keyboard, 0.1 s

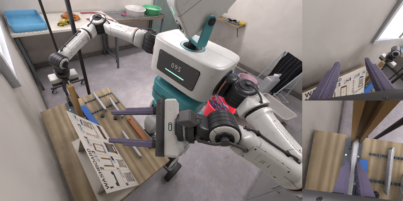R -420 647 646, -17 97 20, 77 0 63, 13. L -51 333 220, -91 38 19, -4 -52 85, 62. Base. Camera 832, 9 71 70, 99 -13 0

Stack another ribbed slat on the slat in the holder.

R> z15
